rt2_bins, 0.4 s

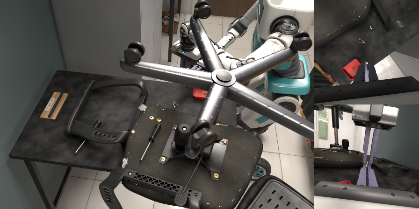R 436 287 828, 44 90 1, 90 -44 0, 4. L 439 293 856, 0 -1 -100, 90 -44 1, 11. Base. Camera 338 1448 1845, 13 -69 -72, -98 -21 2

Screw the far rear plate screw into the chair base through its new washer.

0 128 128 128 128 128 128 219 128 128 128 128 128 128 242 128 128 128
